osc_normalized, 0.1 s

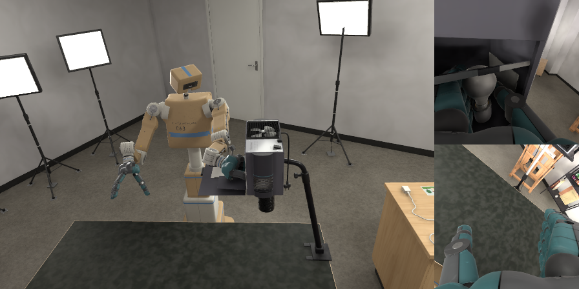R 696 -233 499, 67 14 -73, 52 -80 32, 156, tips 0 -96 181, 43 93 184, 14 93 184, -14 93 184, -43 93 184. L 852 480 702, 52 84 -15, 85 -51 11, 46, tips 0 -24 178, 43 -96 182, 14 -96 182, -14 -96 182, -43 -96 182. Camera 1997 499 1524, -87 -14 -48, -11 99 -9

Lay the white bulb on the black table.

[0.000, 0.000, 0.000, 0.000, 0.000, 0.000, -1.00, 0.000, 0.000, 0.000, 0.000, 0.000, 0.000, 0.000, 0.000, 0.000, 0.000, 0.000, 0.000, 0.000, 0.000, 0.000, 0.000, 0.000, 0.012, 0.007, 0.000, 0.000, 0.37, 0.000, 0.000, 0.000, 0.000, 0.000, 0.000, 0.000, 0.000, 0.000, 0.000, 0.000, 0.000, 0.000, 0.000, 0.000]
